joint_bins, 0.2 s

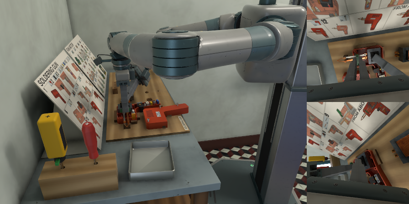R joints 79 16 -92 104 -130 42 -53, 616 193 73, 34 71 -61, -26 -55 -79, 0. L joints 95 46 -97 105 -88 86 -106, 598 256 69, 1 0 -100, 28 -96 1, 9. Torso joints 633. Base. Camera 367 1041 475, 13 -89 -43, -99 -13 -3

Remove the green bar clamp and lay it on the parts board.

128 128 128 128 128 128 128 1 128 128 128 127 128 128 128 0 128 128 128 128
